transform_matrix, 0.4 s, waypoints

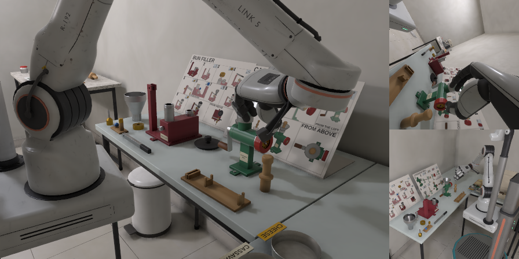R 504 -134 194, 48 44 -76, -15 89 42, 44, tips 21 34 176, 34 99 178, 9 100 178, -14 57 93, -30 56 84. Base. Camera 14 -672 435, 47 81 -35, 87 -50 0
matrix: -0.863 -0.152 0.482 0.504 0.087 0.895 0.438 -0.134 -0.498 0.420 -0.759 0.194; gripper: 0.044; thumb: 0.021 0.034 0.176; index: 0.034 0.099 0.178; middle: 0.009 0.100 0.178; ring: -0.014 0.057 0.093; little: -0.030 0.056 0.084
base: 0.000 0.000 0.000

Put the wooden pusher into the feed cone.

matrix: -0.635 -0.417 0.650 0.491 -0.175 0.898 0.405 -0.164 -0.752 0.143 -0.643 0.151; thumb: 0.021 0.035 0.176; index: 0.034 0.100 0.178
